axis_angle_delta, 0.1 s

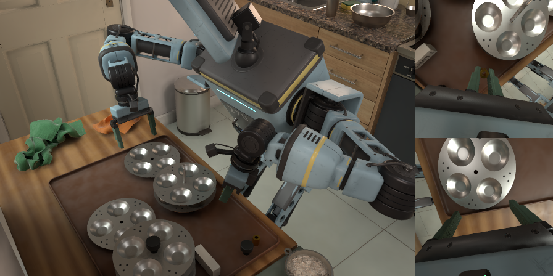R 432 -188 51, 1 25 -97, 100 -4 0, 110. L 407 211 80, 18 -27 -95, -84 -55 0, 17. Base. Camera 911 746 796, -52 -62 -59, -77 64 0

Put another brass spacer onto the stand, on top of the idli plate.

right position: 0.0 0.0 0.0
left position: 0.9 -3.0 3.4; rotation: 0.00 0.00 -1.00 4.5; gripper: 0.0
base: 0.0 0.0 0.0
